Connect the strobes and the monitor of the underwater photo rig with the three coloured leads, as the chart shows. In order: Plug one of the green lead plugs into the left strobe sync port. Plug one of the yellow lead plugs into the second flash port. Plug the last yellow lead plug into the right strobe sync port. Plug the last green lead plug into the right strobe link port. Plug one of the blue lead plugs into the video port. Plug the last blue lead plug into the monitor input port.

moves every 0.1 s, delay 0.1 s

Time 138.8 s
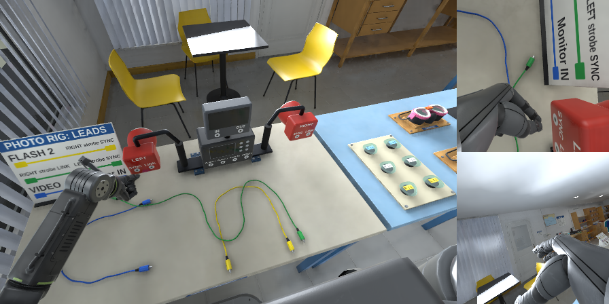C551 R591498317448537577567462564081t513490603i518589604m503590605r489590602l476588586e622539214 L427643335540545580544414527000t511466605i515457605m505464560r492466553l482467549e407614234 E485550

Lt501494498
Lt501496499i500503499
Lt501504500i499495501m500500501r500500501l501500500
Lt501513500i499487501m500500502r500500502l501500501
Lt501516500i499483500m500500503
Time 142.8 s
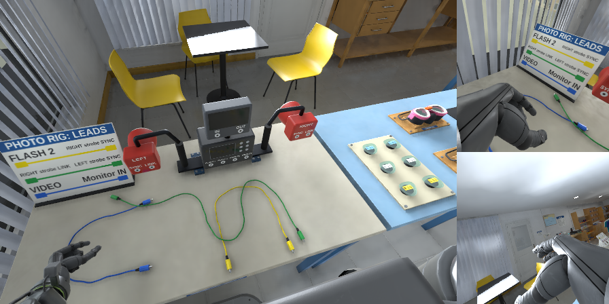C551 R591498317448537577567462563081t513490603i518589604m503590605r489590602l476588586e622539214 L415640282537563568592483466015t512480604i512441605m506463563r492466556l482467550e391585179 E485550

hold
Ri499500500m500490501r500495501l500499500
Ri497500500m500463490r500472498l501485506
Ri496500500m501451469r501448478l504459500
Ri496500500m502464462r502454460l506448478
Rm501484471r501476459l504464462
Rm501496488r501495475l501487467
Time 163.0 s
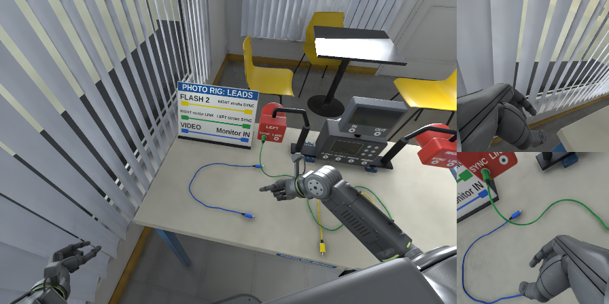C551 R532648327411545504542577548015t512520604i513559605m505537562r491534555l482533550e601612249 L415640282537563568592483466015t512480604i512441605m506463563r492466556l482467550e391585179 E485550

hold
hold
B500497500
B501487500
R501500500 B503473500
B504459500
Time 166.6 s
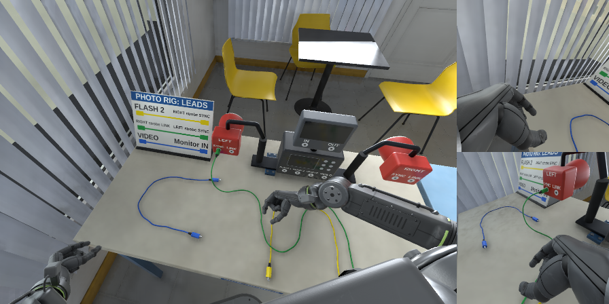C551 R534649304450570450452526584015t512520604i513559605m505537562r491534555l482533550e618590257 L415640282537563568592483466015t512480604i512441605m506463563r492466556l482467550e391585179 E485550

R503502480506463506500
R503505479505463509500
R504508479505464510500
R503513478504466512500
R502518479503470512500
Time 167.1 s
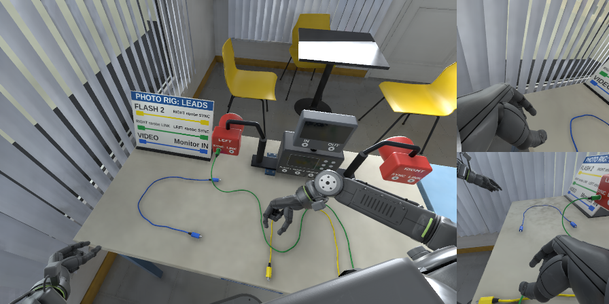C551 R536651295476572435412511545015t512520604i513559605m505537562r491534555l482533550e613596261 L415640282537563568592483466015t512480604i512441605m506463563r492466556l482467550e391585179 E485550

R501520482502478509500e487514507
R500520486501486506500e492508506
R500513491e496503504
R500507495
hold
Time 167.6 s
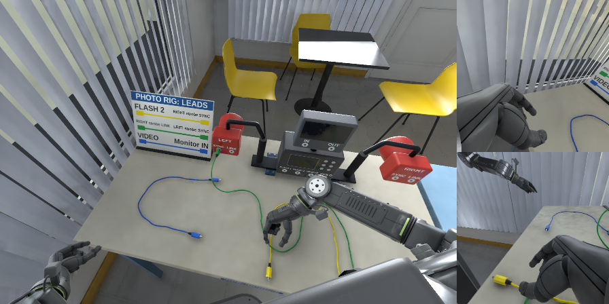C551 R537658288485571432402500522015t512520604i513559605m505537562r491534555l482533550e609600262 L415640282537563568592483466015t512480604i512441605m506463563r492466556l482467550e391585179 E485550

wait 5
R500500499
hold
hold
R497503489t500498500i500501500
R494506478
R492515466501500500500
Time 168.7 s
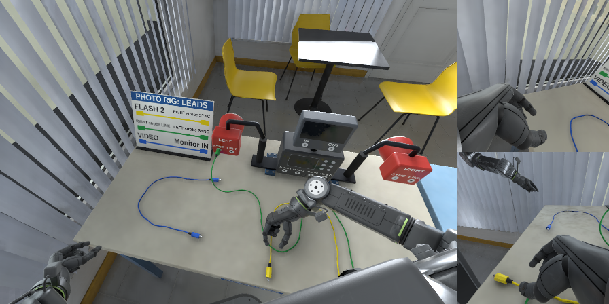C551 R536659287485572432402501522017t512519604i513560605m505537562r491534555l482533550e610600261 L415640281537563568592483466015t512480604i512441605m506463563r492466556l482467550e391585179 E485550

R491521462
R493524468501499501500
R495523477
R497518488
R499513494
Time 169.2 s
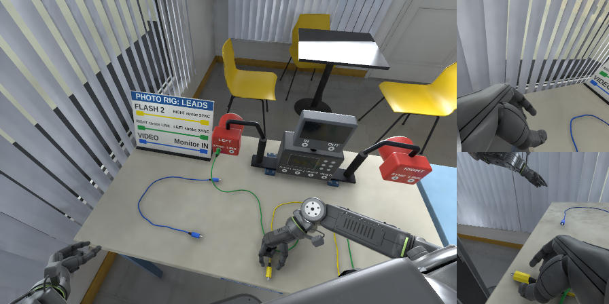C551 R533666275485572432402500521018t512518604i513560605m505537562r491534555l482533550e609603256 L415640282537563568592483466015t512480604i512441605m506463563r492466556l482467550e391585179 E485550

R499507497
hold
Rt499501500
Rt499505499i500496499m500500499l501500499
Rt500510498i501491498m500500497r500500497l501500498
Rt499512498i501488498
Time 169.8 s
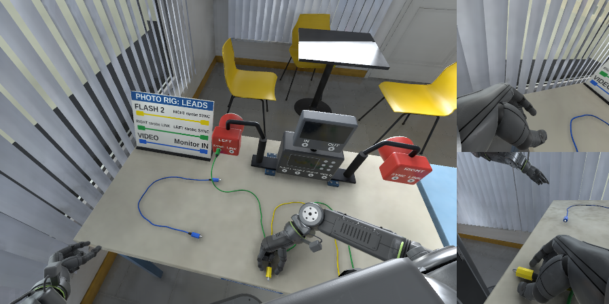C551 R533669274485572432402499521015t514520604i513558604m505537562r491534555l482533550e608604255 L415640282537563568592483466015t512480604i512441605m506463563r492466556l482467550e391585179 E485550

R501500499500501500500t500515496i502486496m500500497l500500498
R501499500500503500500t500514496i502487496m500500497r500500498l500500498
R501498500t500515495i502487495r500500498
Rt500508498i501492498m500500497r500500498l501500498
R500499500500501500500t500503500i500497500r500500498
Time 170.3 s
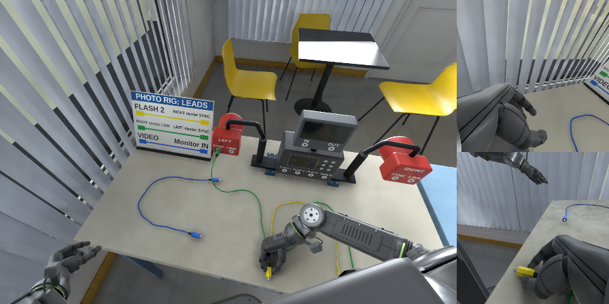C551 R533669273484572433403500523003t514528603i514551603m506537557r492534551l482533547e608603255 L415640282537563568592483466015t512480604i512441605m506463563r492466556l482467550e391585179 E485550

Rm500500498r500500498l500500498
Rt501506499i500494499m500500498r500500498
Rr500501498l500500498
Rt501507498i500493498m500501498l500501499
Rt501507498l500501499
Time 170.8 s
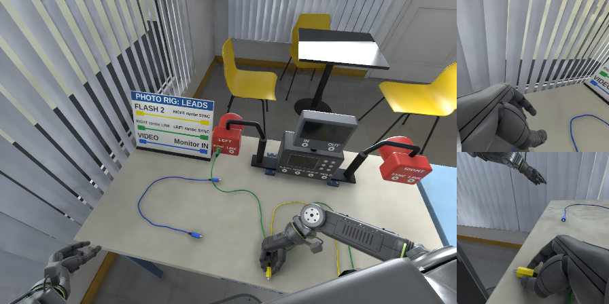C551 R533669274483572433403500524004t514528604i514551605m506537554r492534549l482533544e609603254 L415640282537563568592483466015t512480604i512441605m506463563r492466556l482467550e391585179 E485550

Rr500501499
Rl500501499
hold
hold
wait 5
R501492501500501499500
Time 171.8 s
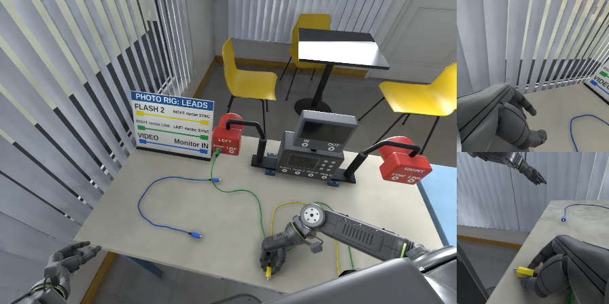C551 R533669274483572433403500524004t514528604i513551605m506538553r492535547l482535543e609603254 L415640282537563568592483466015t512480604i512441605m506463563r492466556l482467550e391585179 E485550

R502483503499502498500
R503476509495508493500
R505473515490515488500r499501500
R506475520487522484500t500509498i501491497
R508478524486525482500t501511497i502489496
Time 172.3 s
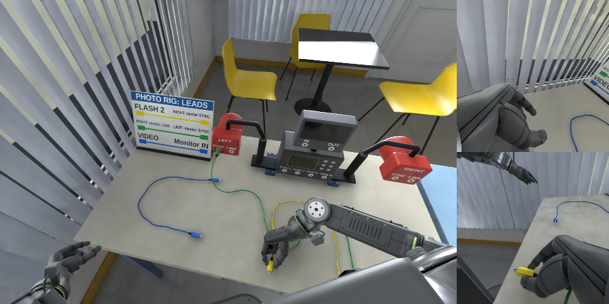C551 R534661278482568429408514536004t514528604i513551605m506538552r491536547l482535543e613597257 L415640282537563568592483466015t512480604i512441605m506463563r492466556l482467550e391585179 E485550

R509481526487528482500t501512496i502487495
R510484526489529482500t501514495i502486495
R510486525491531483500t502515494i503485494
R511488525492532483500t501516494
R512490525494533484500
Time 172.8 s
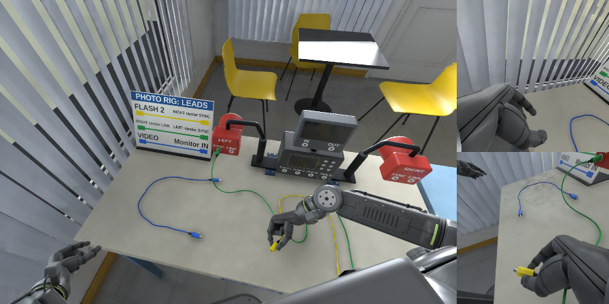C551 R537654288470563428433540563003t514529604i514551605m506538552r491536547l481535543e617590260 L415640282537563568592483466015t512480604i512441605m506463563r492466556l482467550e391585179 E485550

R512491525496533485500
R512493524498534486500
R513494523499535487500
R513495522501536489500
R513496521502536490500
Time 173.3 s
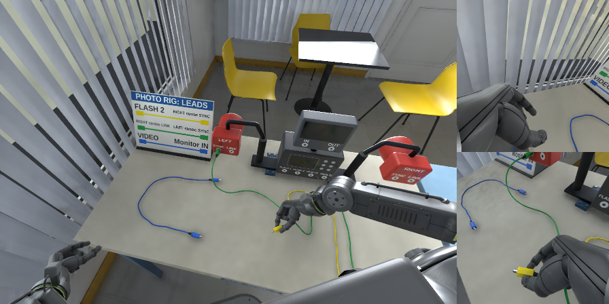C551 R542651298453568444480553582003t513529604i515551605m506538552r491536547l481535543e621580261 L415640282537563568592483466015t512480604i512441605m506463563r492466556l482467550e391585179 E485550

R513497520503537492500
R513498520504537493500
R514500519505537495500
R514501518506538496500
R515502518506538498500
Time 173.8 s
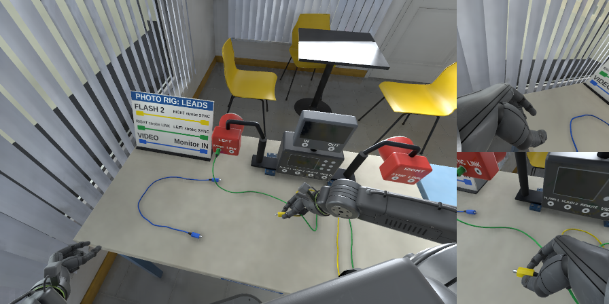C551 R547651308439576476529549582003t513529604i515551605m506538552r491536547l481535543e623578257 L415640282537563568592483466015t512480604i512441605m506463563r492466556l482467550e391585179 E485550

R514503516506538500500
R514505516506538502500
R514506515506539504500
R514507514505539506500
R514508513504538507500e469541469
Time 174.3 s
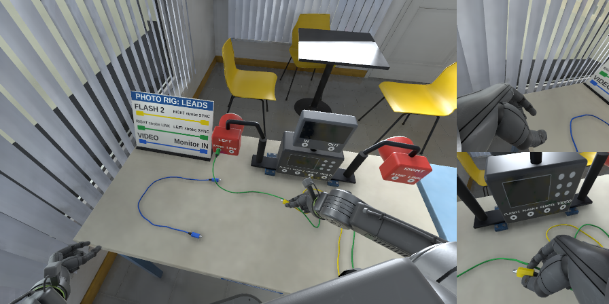C551 R552652317436575518567544559003t513529604i515551605m506538552r491536547l481535543e618592244 L415640282537563568592483466015t512480604i512441605m506463563r492466556l482467550e391585179 E485550

R514509513503538509500e467538474
R513509514503537511500e465536479
R512509514501537513500e464535483
R512509515500536514500e463532488
R512509516499535516500e463529494
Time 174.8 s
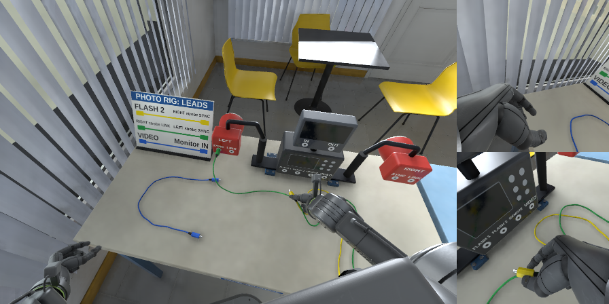C551 R559655325446563556581556516003t513529604i515551605m506538552r491536547l481535543e602610233 L415640282537563568592483466015t512480604i512441605m506463563r492466556l482467550e391585179 E485550

R511509517498534517500e465526500
R511509519497532518500
R511508521496528518500
R510505522496521514500
R507503521497514509500
